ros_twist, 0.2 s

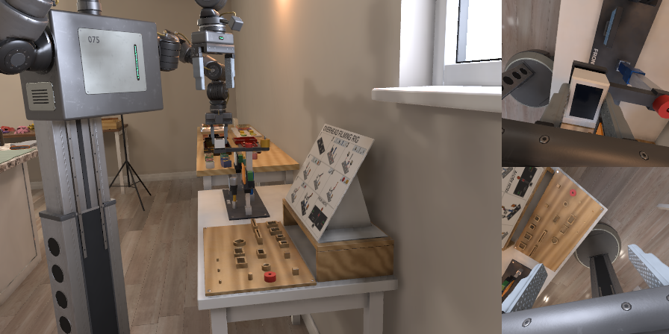R 456 28 508, 0 0 -100, 0 -100 0, 110. L 23 601 269, -1 -2 -100, 78 63 -2, 41. Base. Camera 1091 -810 512, -53 82 -20, 84 54 -4

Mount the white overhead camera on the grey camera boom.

right_twist: {linear: {x: 0.000, y: 0.000, z: 0.000}, angular: {x: 0.00, y: 0.00, z: 0.00}}
right_gripper: {position: 0.110}
left_twist: {linear: {x: -0.001, y: -0.001, z: -0.026}, angular: {x: 0.00, y: 0.00, z: 0.00}}
left_gripper: {position: 0.032}
cmd_vel: {linear: {x: 0.000, y: 0.000}, angular: {z: 0.00}}
